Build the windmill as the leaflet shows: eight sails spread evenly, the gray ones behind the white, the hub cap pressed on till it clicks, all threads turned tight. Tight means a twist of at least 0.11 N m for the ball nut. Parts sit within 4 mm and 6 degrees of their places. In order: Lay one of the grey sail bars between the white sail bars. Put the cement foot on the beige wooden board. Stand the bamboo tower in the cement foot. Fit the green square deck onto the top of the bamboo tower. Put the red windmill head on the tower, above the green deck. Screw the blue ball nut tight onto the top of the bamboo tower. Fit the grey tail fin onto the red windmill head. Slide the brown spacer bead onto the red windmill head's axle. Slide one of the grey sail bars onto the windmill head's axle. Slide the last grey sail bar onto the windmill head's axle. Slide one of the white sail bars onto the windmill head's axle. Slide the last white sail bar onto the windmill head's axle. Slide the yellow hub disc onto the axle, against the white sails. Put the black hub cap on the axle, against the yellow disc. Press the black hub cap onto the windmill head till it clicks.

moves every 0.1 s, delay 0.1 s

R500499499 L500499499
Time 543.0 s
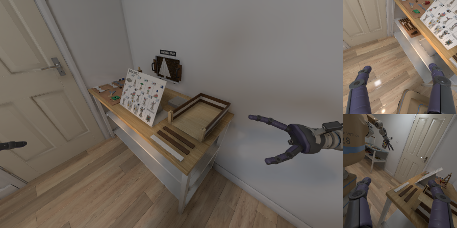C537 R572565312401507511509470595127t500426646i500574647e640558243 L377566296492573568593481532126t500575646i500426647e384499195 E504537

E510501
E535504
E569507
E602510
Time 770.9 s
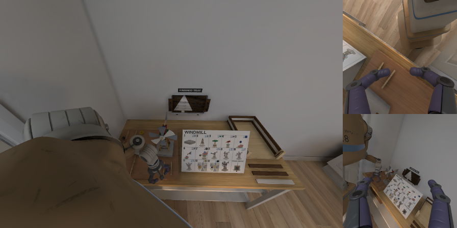C541 R613564243437507577573470562127t500426646i500574647e614565156 L486679319524596488426510433038t500528630i500473630e426603297 E548541

L479508537492472494500
L476507536493472494500
L471506537495471494500
L468504537496471493500
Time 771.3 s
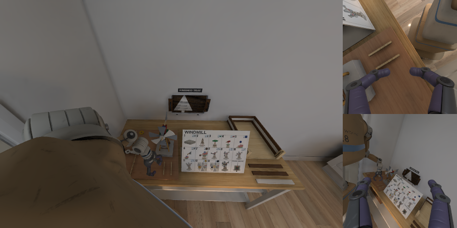C541 R613564243437507577573470562127t500426646i500574647e614565156 L477683334536593489460505409038t500528630i500473630e422600301 E548541

L465502536497472493500
L461501535498471493500
L458500533499471493500
L454499531500471493500
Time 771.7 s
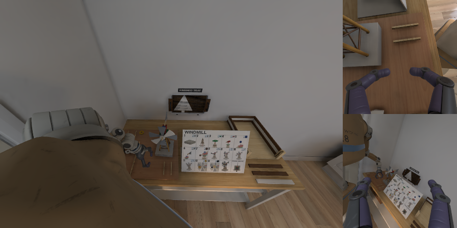C541 R613564243437507577573470562127t500426646i500574647e614565156 L463684350547588502501502400038t500528630i500473630e418598302 E548541

L452498529501472493500
L448497526502471492500
L446496521503471492500
L447495516503473493500
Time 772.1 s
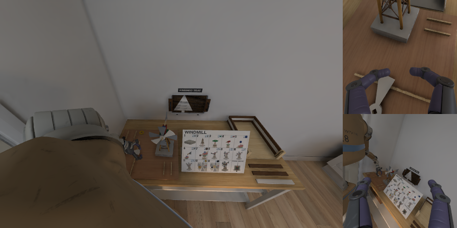C541 R613564243437507577573470562127t500426646i500574647e614565156 L442684362552582524542500409038t500528630i500473630e414594302 E548541

L451495512504476494500
L462499507503481496500
L499499499500500500500
hold
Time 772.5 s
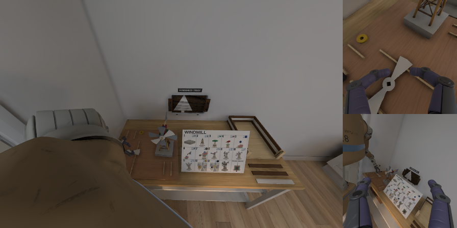C541 R613564243437507577573470562127t500426646i500574647e614565156 L430682366550578537560500420038t500528630i500473630e412593302 E548541

hold
L499499500
hold
hold
L505497500t500505500i500495500
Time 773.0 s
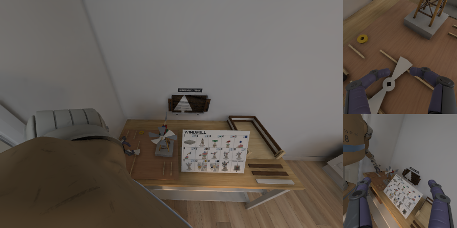C541 R613564243437507577573470562127t500426646i500574647e613565156 L430682366550578538561500421038t500528630i500473630e412593302 E548541

L515492499
L518491499499494501500
L513494500497485502500
L505497502497477503500
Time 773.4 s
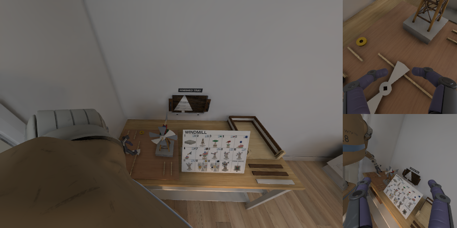C541 R614564243437507577573470562127t500426646i500574647e614565156 L436680367545580540568499426048t500532630i500468630e415598293 E548541

L499499505497472503500
L494500505497470502500
L490501505497469502500
L487500504498469501500
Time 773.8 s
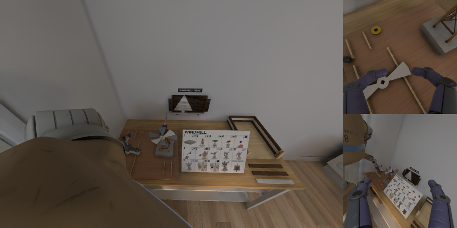C541 R613564243437507577573470562127t500426646i500574647e614565157 L433680369523583551592499460048t500533630i500468630e425604282 E548541

L485500502499470501500
L483498501501470501500
L482497499502469501500
L483497498502469501500
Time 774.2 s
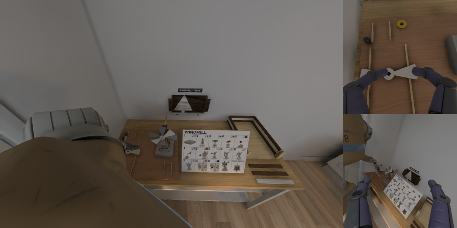C541 R613564243437507577573470562127t500426646i500574647e614565157 L426680370499583555600499503048t500533630i500468630e436608276 E548541

L484498497503470502500
L486500497504470503500
L489502497504470503500
L492504498505472503500
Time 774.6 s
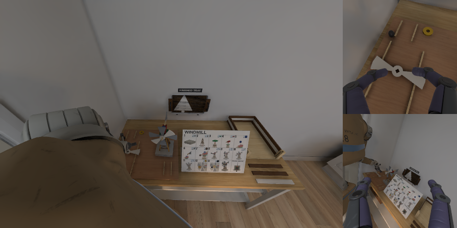C541 R613564243437507577573470562127t500426646i500574647e614565157 L419680369473581553589500545048t500533630i500468630e447610275 E548541

L495505499505474504500
L497509499504481504500
L498514500502490503500e509501516
L498513500e501500511
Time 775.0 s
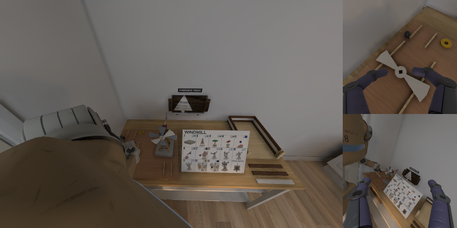C541 R613564243437507577573470562127t500426646i500574647e613565156 L418684368457577547573499568048t500533630i500468630e454611281 E548541

L498506500500499501500e500500506
hold
hold
hold
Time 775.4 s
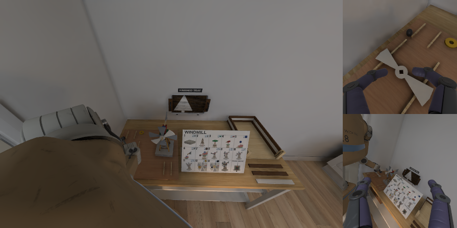C541 R613564243437507577573470562127t500426646i500574647e614565156 L418685368456576547573500569048t500533630i500468630e454611282 E548541

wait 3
L499499501
hold
hold
L499501500t500499500i500501500
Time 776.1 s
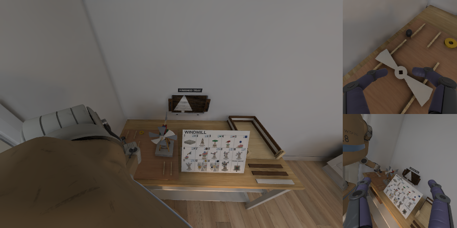C541 R613564243437507577573470562127t500426646i500574647e614565156 L418685368456576547573500568048t500533630i500468630e454611283 E548541

L499507501t500496500i500505500
L499513503
L498517504t500497500i500505500
L498518503t500494500i500505500
